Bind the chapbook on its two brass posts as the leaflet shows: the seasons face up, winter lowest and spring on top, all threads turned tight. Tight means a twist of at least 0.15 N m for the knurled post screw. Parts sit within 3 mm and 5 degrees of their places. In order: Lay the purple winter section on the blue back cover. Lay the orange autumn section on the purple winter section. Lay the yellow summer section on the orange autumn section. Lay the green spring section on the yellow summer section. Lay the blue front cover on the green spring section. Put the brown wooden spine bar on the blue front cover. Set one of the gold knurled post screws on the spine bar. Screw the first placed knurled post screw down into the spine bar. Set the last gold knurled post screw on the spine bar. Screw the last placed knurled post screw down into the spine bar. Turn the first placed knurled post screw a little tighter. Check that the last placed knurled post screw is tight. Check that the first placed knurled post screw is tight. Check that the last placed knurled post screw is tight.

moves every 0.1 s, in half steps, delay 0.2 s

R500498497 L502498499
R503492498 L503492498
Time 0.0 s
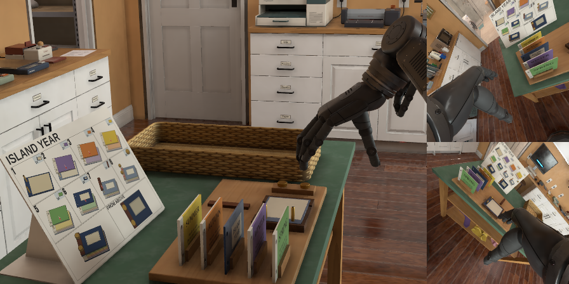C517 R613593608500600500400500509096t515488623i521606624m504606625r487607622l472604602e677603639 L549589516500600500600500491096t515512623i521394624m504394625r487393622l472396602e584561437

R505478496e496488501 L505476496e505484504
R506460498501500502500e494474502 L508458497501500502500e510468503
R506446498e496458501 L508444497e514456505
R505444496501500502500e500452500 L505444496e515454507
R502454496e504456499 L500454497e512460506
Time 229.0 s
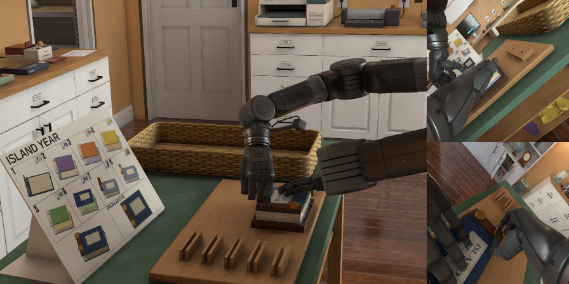C517 R524647608500600500498500400011t517528606i518564608m506543574r490541565l479539560e584588675 L558659625475596513584529455030t555396575i527356597m504347602r483355597l460377585e556600538

R500498500502556500500t502519491i504480489m500500497r500500497l501501497
R500498500502578500500t502515494i503484492m500500497e529470540
R500500500500582500500t504516493i503482491m500500497r500500497l500500498
R500500500498576500500t507520490i503480488m500500497r500500497l500500498
R502500500498552500500t507522488i503478486m500500497l500500498
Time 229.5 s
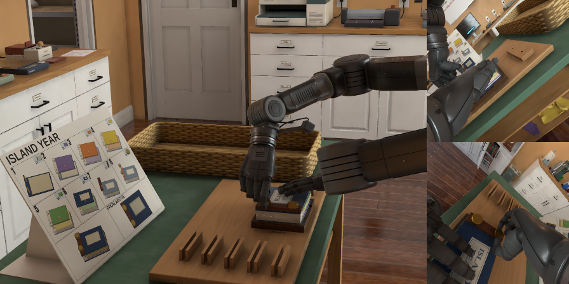C517 R524647608500600501462501407010t513529606i518564608m506543568r490541560l479540555e588583681 L558659625475596513584529455030t555396575i527356597m504347602r483355597l460377585e556600538

R504500498t509523487i501477485m500500497r500501498l500501498
hold
Rt511523487m500501498r499501499l500501499
hold
R502500498500500500500t507514494i502486493
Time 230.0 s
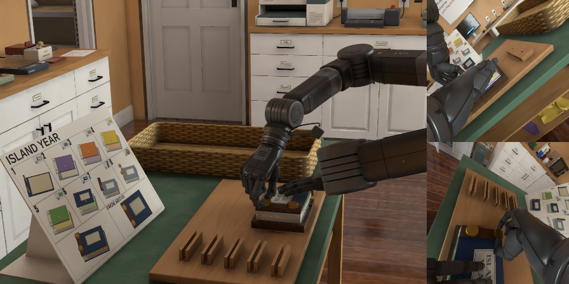C517 R523647608500600500437500422009t511530607i519563608m506544564r490541557l479541552e589580682 L558659625475596513584529455030t555396575i527356597m504347602r483355597l460377585e556600538

R502500498500494500500t501501499i500498499m500499501r501500500
R502500498500484500500t500499500i500501500
R504500498502474500500t499498500i499502500e493506493
R502500498502466502500t499497500
R502498498500462502500t500496501i500502500
R502494498498462500500t501493500i499507499m500500503r499499502l500498502
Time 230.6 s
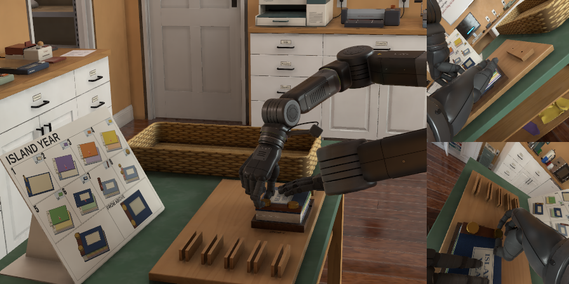C517 R524647608501600500446500416011t511529607i519565608m507543564r491541557l479541552e589581682 L558659625474596513584529455030t555396575i527356597m504347602r483355597l460377585e556600538

R502486496500466500500t504496500i498507499m500500506r499499506l500499503
R507478493500472500500t505498499i498504499m500500506l500499503
R523472492500480500500m500500506l501499505
R543472488500482500500t503500500m500500504r500500502e509484513
R563480483500482500500r500500502l500500504e513484517
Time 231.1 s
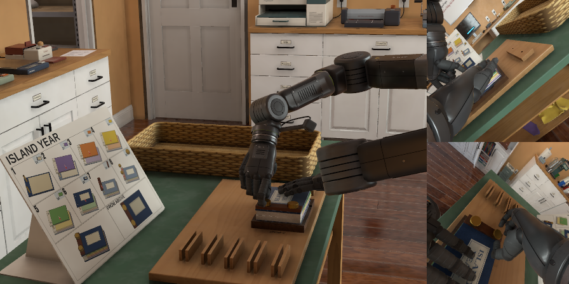C517 R524645608500600500473500404021t514522607i517572608m507543569r490540562l478540554e587584679 L558659625474596513584529455030t555396575i527356597m504347602r483355597l460377585e556600538

R569496480500482500500t501500500m500500502r500500502
R557512483500486498500r500500502
R535520489500492498500
R515524493r500500501
R504520496
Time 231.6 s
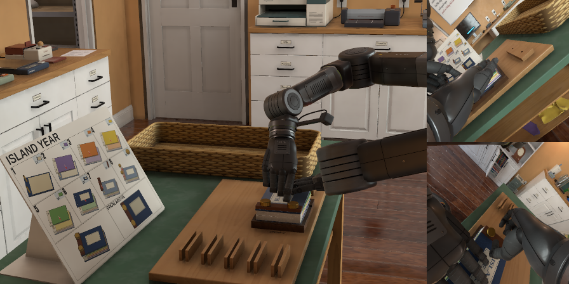C517 R537643604500600500488500401020t517522607i517572607m506543574r490540565l478539559e590582683 L558659625475596513584529455030t555396575i527356597m504347602r483355597l460377585e556600538

R502514498
hold
hold
hold
R500498498t501505500i501495500
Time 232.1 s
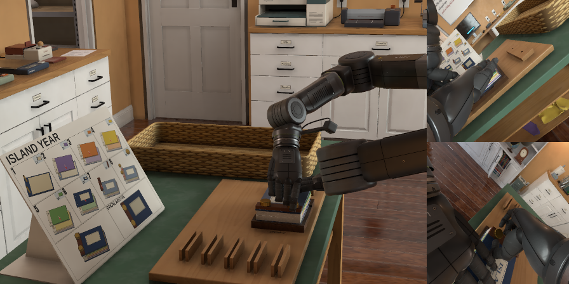C517 R539647604500600500489500401020t517523606i517572607m506543574r490540566l478539560e591585683 L558659625475596513584529455030t555396575i527356597m504347602r483355597l460377585e556600538

hold
hold
R502498498i500495500
Rt500501500
Rt499497500i500495501
Rt500501499i501497499 Lm501505506
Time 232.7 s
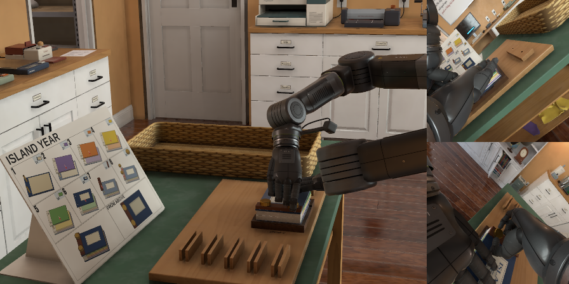C517 R539647604500600500489500401012t517527606i518566607m506543574r490540566l478539560e591585683 L558659625474596513584529455030t555396575i527356597m504347602r483355597l460377585e556600538

Rt501511495i502489494m500500497r500500498l501500498
Rt502521491i504482488r500500497
Rt502522490i504480487m500500497l501500497 Lm500505506
R502498500502514500500i505478487m500500497r500500497
R500498500502542500500t502518492i504482490m500500497r500500497l501500497 Lm500506506
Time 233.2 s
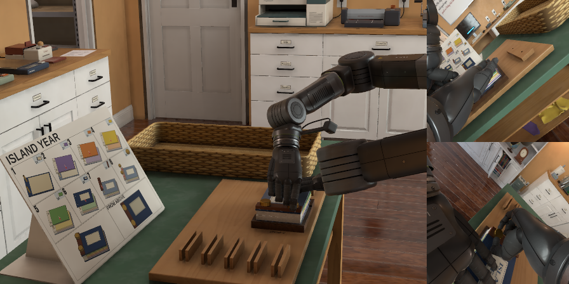C517 R539647603500600500489500401010t517528606i518564608m507543572r490540564l479539558e590585683 L558659625475596513584529455030t555396575i527356597m505346602r483355597l460377585e556600538

R500500500502566502500t502513494i503485492m500500497 Lm500508508
R500500500500574502500i503486493m500500497r500500497l500500498 Lm500507507
R502500500500576500500t505515493i503484491m500500497l500500498e517504515 Lm500505505
R502500500498570500500t507518492i502482490m500500497r500501497l500500498e517534509
R502498498498546500500t508520490i503480488m500500497l500501498
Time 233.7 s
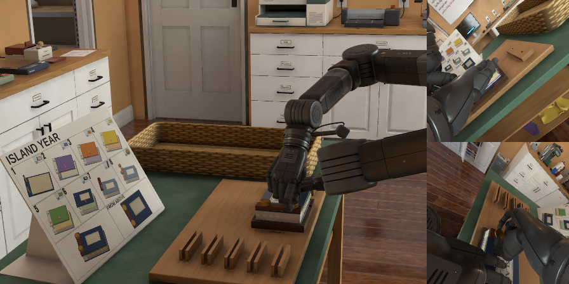C517 R539647604500600501449501414009t513529606i519564608m507543567r490540560l479539554e593581686 L558659625474596513584529455030t555396575i527356597m505347602r483355597l460377585e556600538

Rt509522488i505478486m500501498 Lm499505506
Rt509523487i505477485m500501498r499501499l500501499
Rm500501499l500501499
Rt509522488i504478486m500501499 Lm500505505
R504500496502498500500t505511495i502488494 Lm500504504
R504500496500492500500t500499500i500499500m500499501r501500500l500499501
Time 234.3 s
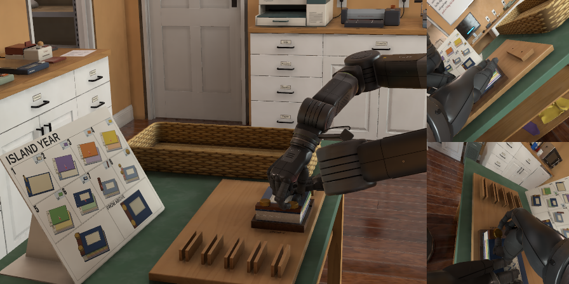C517 R538647604500600500428500430009t512530606i518564608m507544563r490541557l478541552e596585687 L558659625474596513584529455030t555396575i527356597m504346602r483355597l460377585e556600538

R506500496500484500500i500501500m500499501 L502500498m500506506
R504500496500474500500t500498500i500502500 L502498498
R504500496502466500500t500497500i500502500 L504488498e502508496
R502498498500464500500t500496500i500503500 L508474497e501510492
R502494498500464502500t502493500i499507499m500500504r499500503l501500502 L512462495e501512490
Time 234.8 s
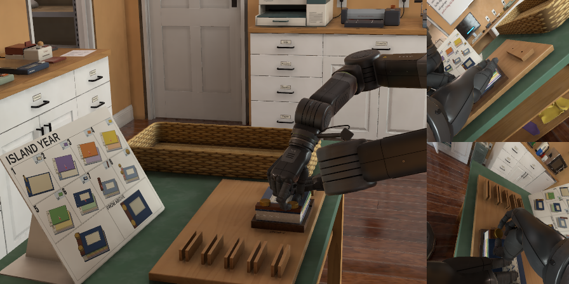C517 R539647604501600500436500423011t511528607i518565608m507544564r491541557l478540552e595585687 L558659625475596513584529455029t555396575i527356597m504347602r483355597l460377585e556600538

R502488498500466502500t504494500i499505499m500500506r499499504l500500503 L509454491m500499500e499510490
R500476498500472500500t505495500m500500506l500499503 L509456487m500496496e499510486
R498460502500484500500t504497500m500500506r500499505l500500502 L509460483m500496495e497504486
R489446513500492500500t503498500l500500502 L508464479500498498500e499504486
R474438530t502499500m500500503r500500504l501500502 L508466477500498498500m500498498e497504484
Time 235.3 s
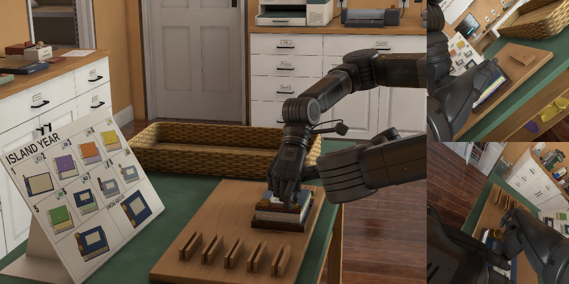C517 R539644604500600500462500407022t516521606i517571607m507544570r490540561l478540555e594583686 L560649624476596513585527454028t555396575i527356597m504349605r483355597l461377585e556602535

R456434548r500500502 L503468466500498496500l497501501e488484477
R443432563t498495500r500500502l501500502 L492466450500496496500l493503503e475450466
R450434576500508498500t496491501 L474460424497494492500l490504504e467420437
R470436577500520500500t498497500 L462452407497498488500l497501501e470424406
R502442578500534500500t498501500l500499501 L455448389495500486500
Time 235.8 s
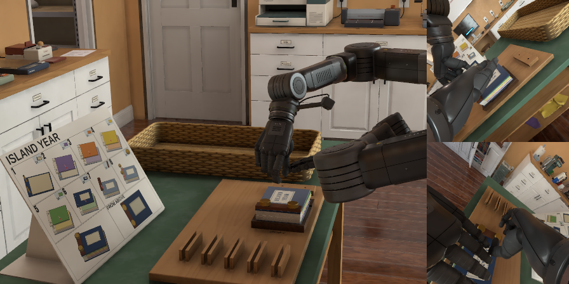C517 R531631612500600501464501407019t519523606i517571607m507544574r490540565l479539558e594579687 L561642618478597511584525452030t555396575i527357597m504346602r484356598l462376584e553598531

R529446582500546500500t499503500 L452446384493500485500l501499499
R547450586500556500500m500500501 L450444382493500485500l501500500
R554450590500560500500 L448444382493502485500
R553452588500560500500 L448446384493502487500e533466367
R549454582502556500500 L451448388493502487500e542476380
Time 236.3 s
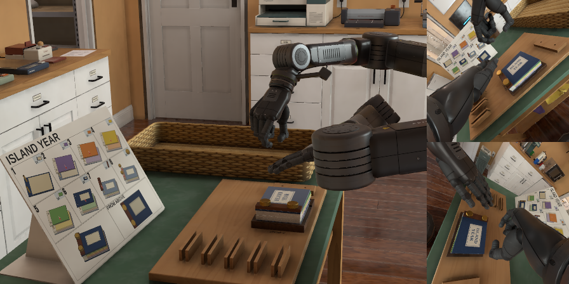C517 R534616635500600500433500426021t516522606i517571607m507544574r490540566l479539559e615572699 L548628588490599506587511452030t555396575i527357597m504346602r483355598l460377585e551580494

R542462569502548498500 L458458403493502489500
R530472546500532498500 L468468432495502492500
R518484527500518498500 L483482461
R507492509502508500500 L493492485498500498500
hold
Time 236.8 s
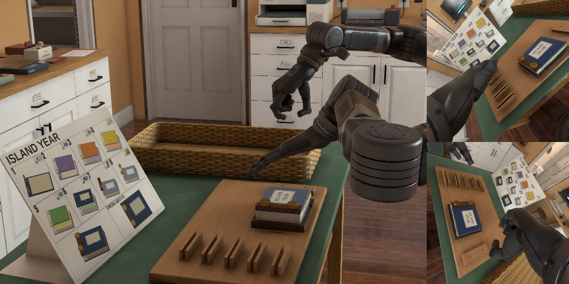C517 R544607651500600500410500457020t516522606i517571607m507544575r490540566l479539559e630570704 L538619567499600501586501450030t555396575i527357597m504346602r483355598l460377585e558575474

L500498498
hold
R502498498
hold
hold
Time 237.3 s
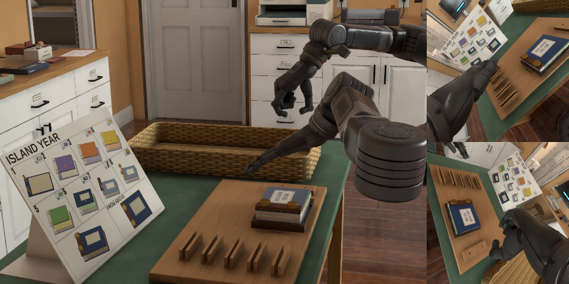C517 R544607653500600500408500460020t516522606i517571607m507544575r490540566l479539559e631570704 L537618565500600500586500449030t555396575i527357597m504346602r483355598l460377585e559574472

hold
hold
hold
hold
hold
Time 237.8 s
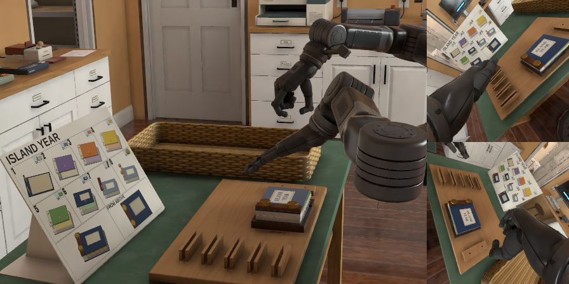C517 R544607653500600500408500460020t516522606i517571607m507544575r490540566l479539559e631570704 L537618565500600500586500450030t555396575i527357597m504346602r483355598l460377585e559574472

hold
hold
hold
hold
hold
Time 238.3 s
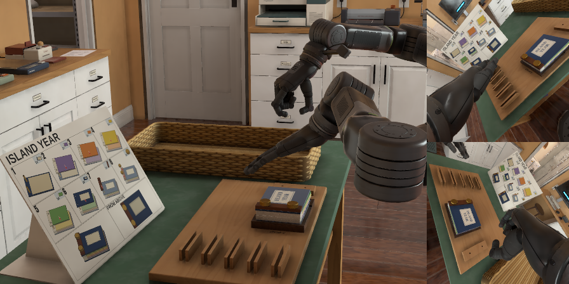C517 R544607653500600500408500460020t516522606i517571607m507544575r490540566l479539559e631570704 L537618565500600500586500450030t555396575i527357597m504346602r483355598l460377585e559574473

done
